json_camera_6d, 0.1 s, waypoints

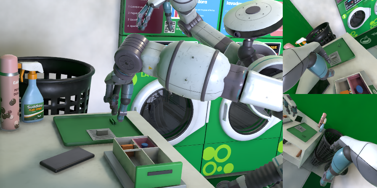R 67 -303 1795, -7 96 29, -92 5 -40, 119, tips 21 -14 152, 30 130 154, 6 130 155. L -75 58 1250, -9 94 33, 46 34 -82, 14, tips 21 -34 153, 23 -83 155, 9 -54 91. Camera 550, 7 -96 -28
{"right": {"position": [0.067, -0.303, 1.795], "rotation": [0.395, 0.289, -0.872, -0.916, 0.055, -0.397], "gripper": 0.119, "thumb": [0.021, -0.014, 0.152], "index": [0.030, 0.130, 0.154], "middle": [0.006, 0.130, 0.155]}, "left": {"position": [-0.075, 0.058, 1.250], "rotation": [0.886, -0.079, 0.457, 0.456, 0.336, -0.824], "gripper": 0.014, "thumb": [0.021, -0.034, 0.153], "index": [0.023, -0.083, 0.155], "middle": [0.009, -0.054, 0.091]}}

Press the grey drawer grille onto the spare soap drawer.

{"right": {"position": [0.067, -0.303, 1.794], "rotation": [0.385, 0.283, -0.878, -0.921, 0.053, -0.387], "gripper": 0.119, "thumb": [0.021, -0.014, 0.152], "index": [0.030, 0.130, 0.154], "middle": [0.006, 0.130, 0.155]}, "left": {"position": [-0.101, 0.045, 1.298], "rotation": [0.885, -0.077, 0.459, 0.456, 0.343, -0.821], "gripper": 0.015, "thumb": [0.022, -0.034, 0.153], "index": [0.023, -0.083, 0.154], "middle": [0.009, -0.054, 0.093]}}
